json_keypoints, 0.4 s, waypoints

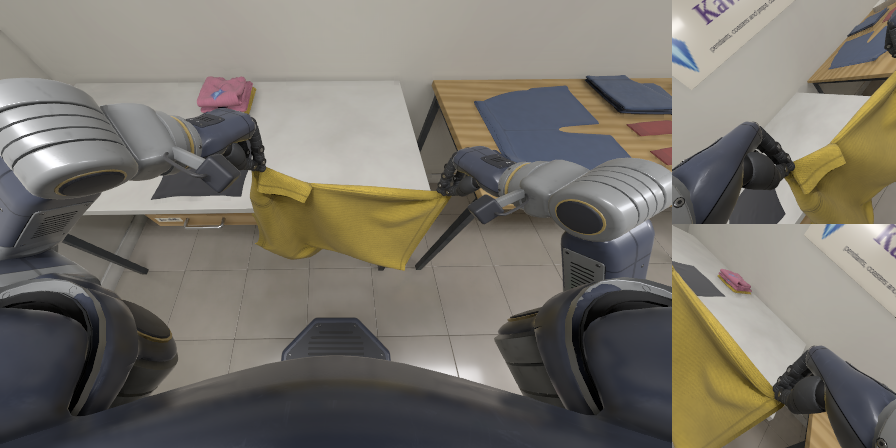R 389 -223 1053, 25 7 -97, 93 26 26, 0, tips 15 42 124, 22 48 125, 6 50 126, -13 47 122, -27 49 109. L 386 137 1122, 24 -9 -97, -90 36 -26, 0, tips 12 -46 123, 21 -46 124, 4 -54 127, -13 -47 121, -28 -49 110. Base. Head 0 60. Camera 99 0 1414, 50 0 -87, 0 -100 0
{"right": {"points": [359.3, -231.9, 1169.0, 379.9, -226.0, 1050.5, 398.5, -220.9, 1055.7], "thumb": [14.9, 42.5, 124.4], "index": [21.9, 47.9, 124.8], "middle": [5.8, 50.4, 125.6], "ring": [-12.6, 46.8, 122.0], "little": [-27.1, 49.2, 109.1]}, "left": {"points": [357.5, 148.0, 1238.3, 377.3, 140.5, 1119.7, 395.2, 133.4, 1124.9], "thumb": [11.8, -46.5, 122.6], "index": [20.9, -45.5, 123.9], "middle": [4.2, -54.0, 126.9], "ring": [-12.5, -46.7, 121.2], "little": [-28.1, -48.7, 109.6]}, "base": [0.0, 0.0, 0.000], "head": [-0.002, 1.048]}

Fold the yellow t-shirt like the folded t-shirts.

{"right": {"points": [385.5, -232.0, 1150.3, 403.3, -227.3, 1031.3, 422.6, -222.0, 1036.2], "thumb": [19.4, 77.3, 105.3], "index": [18.2, 29.1, 114.9], "middle": [5.1, 39.4, 119.6], "ring": [-12.6, 46.7, 122.0], "little": [-27.0, 49.2, 109.1]}, "left": {"points": [387.3, 147.6, 1218.7, 405.6, 140.4, 1099.9, 423.6, 133.4, 1104.8], "thumb": [19.4, -75.8, 106.2], "index": [18.4, -29.2, 115.0], "middle": [4.7, -40.6, 119.6], "ring": [-12.5, -47.4, 122.1], "little": [-27.9, -49.6, 109.5]}, "base": [-0.1, 0.0, 0.000], "head": [0.000, 1.046]}
